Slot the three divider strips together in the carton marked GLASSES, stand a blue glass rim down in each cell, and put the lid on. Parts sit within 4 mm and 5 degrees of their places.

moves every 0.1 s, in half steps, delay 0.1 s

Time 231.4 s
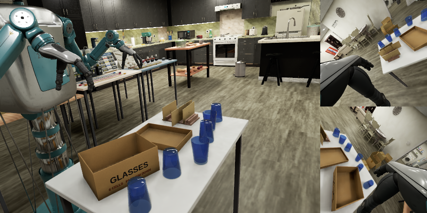C519 R430536416500600500598500479096t515488623i521606624m504606625e364533382 L450550592501600500402501522096t515512623i521394624m504394625e368542602

hold
B501501497
B503505488
B507510475
B511515463
B514519453
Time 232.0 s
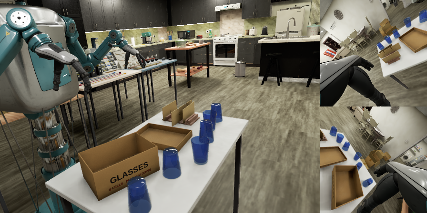C519 R427536414500600500597500474096t515488623i521606624m504606625e361533383 L457550588501600500404501527096t515512623i521394624m504394625e374542603

B516522444
B518524436
B520526431
B522528427
B523529425
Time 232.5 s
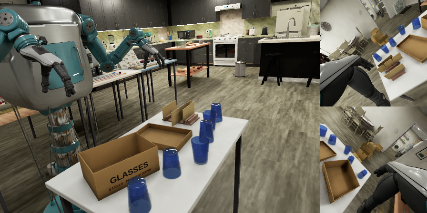C519 R418536407500600500588500452096t515488623i521606624m504606625e347533392 L489550569501600500413500549096t515512623i521394624m504394625e409542603

B522528426
B521527428
B520526433
B518523439
B515520447
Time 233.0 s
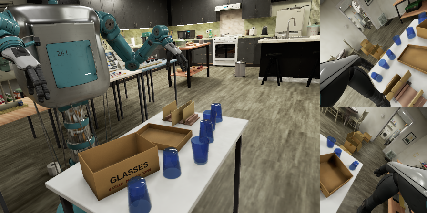C519 R407536401500600500571500430096t515488623i521606624m504606625e334533407 L519550539500600500429500571096t515512623i521394624m504394625e452542593

B512517457
B509513468
B506508480
B502503491
hold
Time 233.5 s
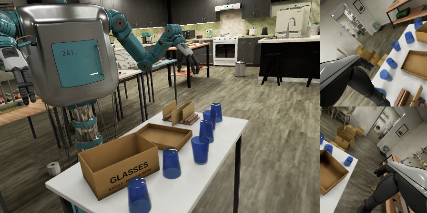C519 R401536400500600500561500421096t515488623i521606624m504606625e328533417 L530550521500600500439500579096t515512623i521394624m504394625e474542582

hold
hold
hold
hold
hold
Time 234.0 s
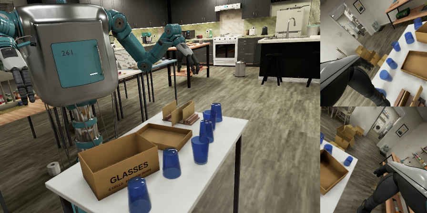C519 R400536400500600500561500421096t515488623i521606624m504606625e328533417 L529550521501600500439500579096t515512623i521394624m504394625e473542582

E501499
E515490
E540475
E562461
E567458
E549469
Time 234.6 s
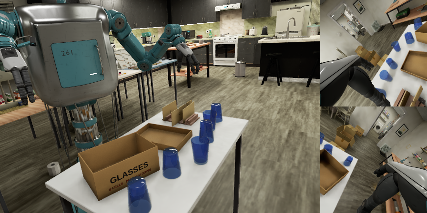C519 R400536400500600500561500421096t515488623i521606624m504606625e328533417 L529550521501600500439500579096t515512623i521394624m504394625e473542582

hold
hold
hold
hold
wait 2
R524492497505500493500t500501501i500499501m500498500e509488486 L496494520494494505500t500499500i500501500m500502500
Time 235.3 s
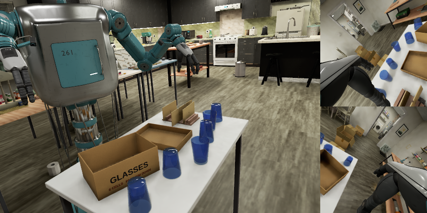C519 R400536400500600500561500421096t515488623i521606624m504606625e328533417 L529550521501600500439500579096t515512623i521394624m504394625e473542582

R550494495511502485500t500507501i500493501m500493500e512478478 L493494539487488512500t500493501i500507501m500507500
R570526493520502474500t500511501i500488501m500488500e503498497 L492520553479480522500t500489501i500512501m500512500
R575566493526502466500t500514501i500486501m500488500e496536534 L492548559472474529500t500485501i500514501m500512500
R567594493528504463500t500513500i500488500m500488500e486558559 L492566556469470531500t500487500i500512500m500512500
R554600494526504463500t500512500i500489500m500488500 L492570548472472529500t500488500i500511500m500512500
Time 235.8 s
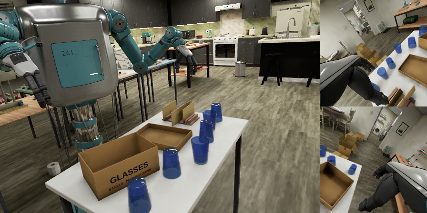C519 R414541399516598513560500420081t515499624i521594626m504595625e329533417 L527554531487598484429502570081t515501624i521406626m504405625e464546583

R537586496517502474500t500513500i500490500m500488500 L496562534481480520500t500487500i500511500m500512500
R523562498509502486500t500513500i500489500m500488500 L498546521488488511500t500487500i500512500m500512500
R511532498t500511500i500488500m500488500 L498526510494494505500t500489500i500512500m500512500
R504512499500502497500t500510500i500488500m500488500 Lt500490500i500512500m500512500
Rt500509500i500487500m500488500 Lt500491500i500513500m500512500
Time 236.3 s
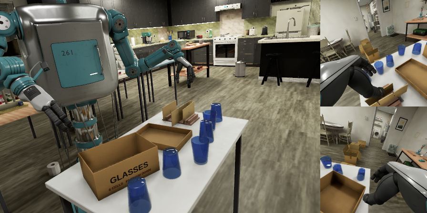C519 R424559398535590526559500419041t515519624i521574626m504575625e328543428 L525568538476590465418500558040t515481624i521426626m504425625e453550580

Rt500509500i500487500m500488500 Lt500491500i500506500m500511500
Rt500510500m500488500 Lt500492500i500506500m500505500
Rt500511500i500493500m500494500 Lt500496500m500504500
R500510500t500504500m500495500e500510500 L500510500t500500499m500501500e500504511
R500526500t500504500e500526497 L500526500t500496499i500504499m500503499e499510523
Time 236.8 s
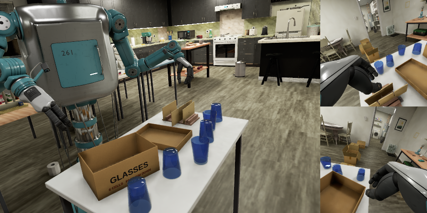C519 R424559398536590525558500419013t515532625i521560626m504560626e328543428 L525568538476591465418500557019t515470625i521437626m504436625e453550580

R500542500t500502499i500497499m500497499e501542499 L500542500501500501500t500498500i500500499m500501500e499520525
R500552500t501507498i500495498m500497499e499548501 L501552499i500499500e496526522
R500554500t500502500i500500499m500500499e499548501 L501552499m500499500e495528518
R499550499501500501500i500502500m500501500e500546500 L500548500e495528515
R499542499i500503501e500544497 L500542500e497528511
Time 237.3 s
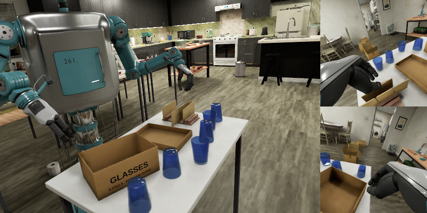C519 R424572398536590526558500419003t516538624i521555624m504556625e327555428 L526580538475591466418499558016t515468624i521437626m504438625e452557586

R500540500e500542497 L500540500e498528510
R500538500e499542496 L500538500e498528510
R500538500e499542496 L500538500e498526513
R500534500499500499500e500542494 L500534500e499524514
R500522500e500538492 L500524500e501518516
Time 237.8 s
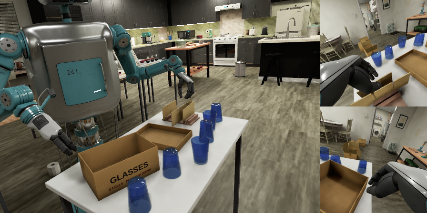C519 R424582398535590526558501419006t515537624i521557625m504557625e327564428 L526590538475591466418499558016t515469624i521437626m504437625e452563588

L500508500499500499500e499506514
hold
R500498500
hold
hold
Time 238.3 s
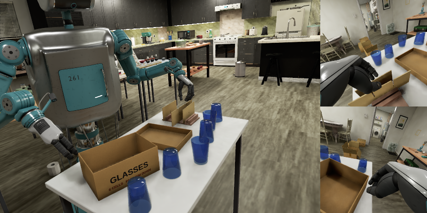C519 R424584398536590525558500419006t515537624i521557625m504557625e327569426 L526592538476591465418500558016t515469624i521437626m504437625e452564591

L494514505493500493500
L490526509488500484500
L490534509489498485500
L494538503495500491500
L497540500497500497500
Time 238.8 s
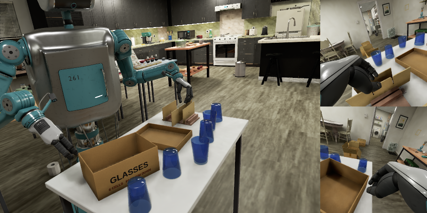C519 R424584398536590526558500419006t515537624i521557625m504557625e327569426 L524597540483590460418510557016t515469624i521437626m504437625e445567588

L500538500
L499528501
Lm499501501
hold
Lm499504500
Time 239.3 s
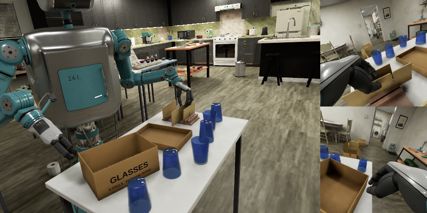C519 R423584398536590526558500419006t515537624i521557625m504557625e327569427 L525601539487590458419515556018t515469624i521437626m505434625e443569586

Lm499506500
Lm500502500
Lm500500499
Lm500499500
Lm500499500
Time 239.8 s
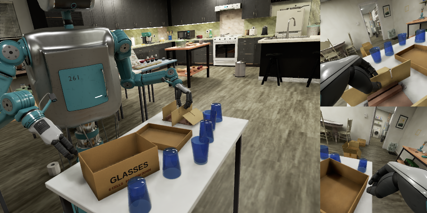C519 R424584398536590526558500419006t515537624i521557625m504557625e327569426 L524604540485590459419512557016t515469624i521437626m504439625e443569586

hold
Lt500497500i500504500m500503500
L504502499504500504500t500495500i500506500m500505500
L507502496508500509500t500495500i500506500m500505500
L507504496508500512500t500495500i500506500m500506500
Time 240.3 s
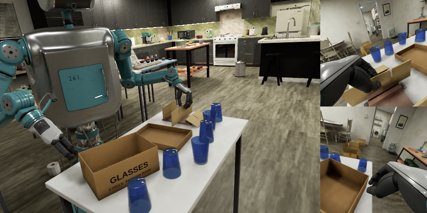C519 R424584398536590526558500419006t515537624i521557625m504557625e327569426 L525604539482590461418508557008t515465624i521442626m504442626e445569587

L507504496508500512500t500495500i500506500m500506500
L506502497505500509500t500495500i500506500m500506500
L503502497504500504500
Lt500496498i500504498m500501499
Lt500491496i499506497m500502498
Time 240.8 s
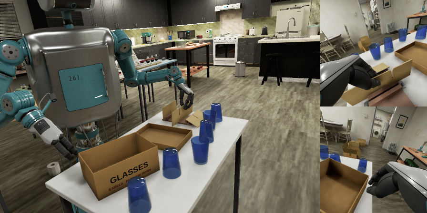C519 R424584398536590526558500419006t515537624i521557625m504557625e327569426 L526605539476591465418500557000t515462625i521448626m504447626e450568588

Lt501487495i499507496m500503497
L500496500
L500478500i499508497m500504498
L500460500
L500450497
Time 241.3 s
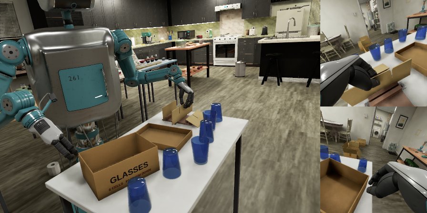C519 R424584398536590526558500419006t515537624i521557625m504557625e327569426 L526601539476591465418500557000t515460624i521447626m504447625e450567589

L498450489
L493458466500502500500
L487464439500504500500
L480462410499510501500
L472458390499516501500
